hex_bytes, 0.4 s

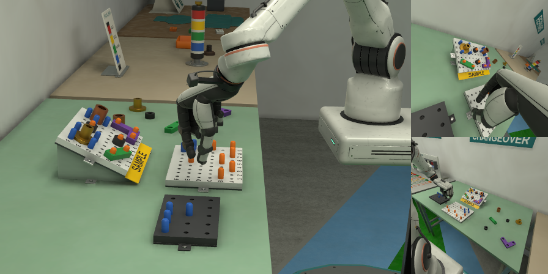R -4 498 1426, 1 100 2, -56 -1 83, 6, tips 21 46 176, 22 87 178, 9 61 105, -14 57 93, -30 55 84. Camera 591, 1 31 95, 100 -3 0

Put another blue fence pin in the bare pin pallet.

AED46280D7FD802585F46800800800800800800800800800800800800800800800
